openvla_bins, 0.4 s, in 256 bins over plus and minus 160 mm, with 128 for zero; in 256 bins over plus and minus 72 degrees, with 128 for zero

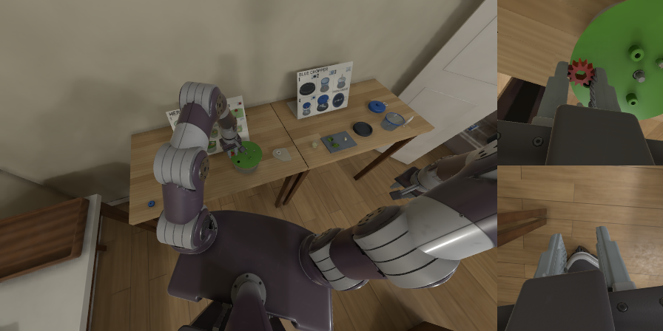R 545 88 593, 29 32 90, 54 72 -43, 34. L -86 -62 870, -1 51 86, 87 -42 25, 25. Base. Camera 871, 0 -51 -86

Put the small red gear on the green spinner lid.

129 128 128 128 128 128 92 180 113 137 127 135 140 0 128 128 128
